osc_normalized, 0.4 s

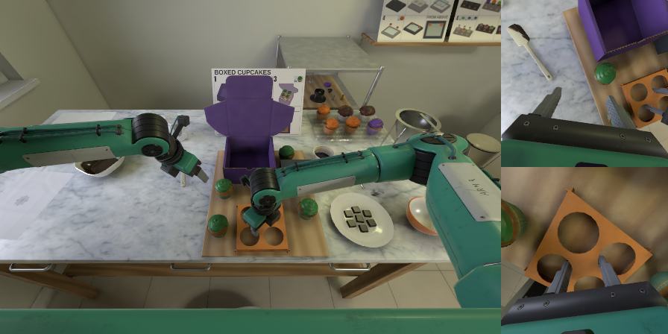R 420 -35 31, -1 0 -100, 71 -70 -1, 50. L 530 177 164, 29 -17 -94, -50 -87 0, 82. Base. Head 0 48. Camera 135 1 631, 67 0 -74, 0 -100 0

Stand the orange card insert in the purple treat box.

[0.000, -0.003, -0.003, -0.002, -0.005, 0.000, 0.24, 0.000, 0.000, 0.000, 0.000, 0.000, 0.000, -0.49, 0.000, 0.000, 0.000, 0.000, 0.000]
